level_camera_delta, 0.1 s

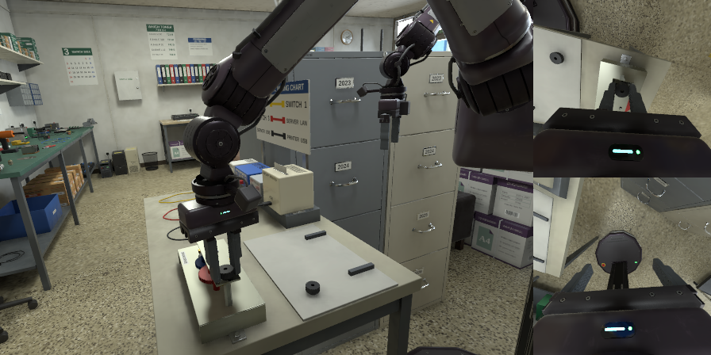R 349 157 861, 0 100 0, 57 0 82, 110. L -81 269 421, 0 100 0, -85 0 -53, 24. Base. Camera 372, -2 27 96, 100 5 0

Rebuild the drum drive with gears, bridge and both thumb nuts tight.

R500500500500500500500 L501500499500501500512 B500500500
